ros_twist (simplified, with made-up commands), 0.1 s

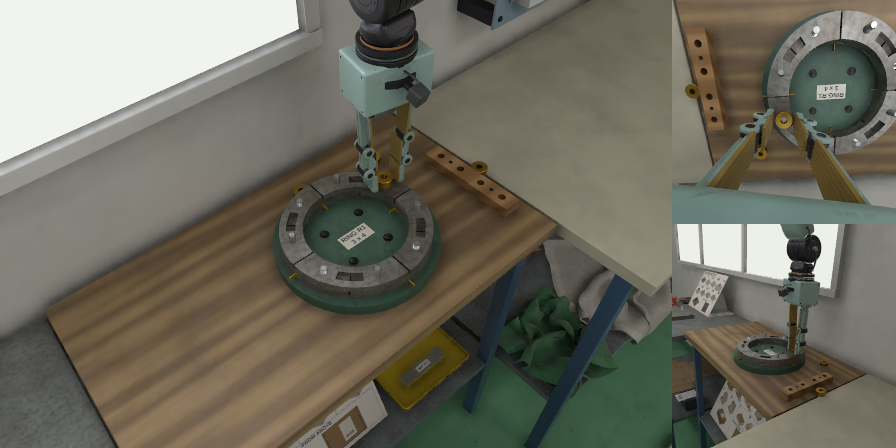R 39 -747 901, 0 0 -100, 98 -22 0, 39. Base. Camera 554 -224 1585, -41 -53 -74, -76 65 -5

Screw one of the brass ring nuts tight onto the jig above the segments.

twist: {linear: {x: 0.000, y: 0.000, z: 0.000}, angular: {x: 0.00, y: 0.00, z: 1.53}}
gripper: {position: 0.039}
cmd_vel: {linear: {x: 0.000, y: 0.000}, angular: {z: 0.00}}
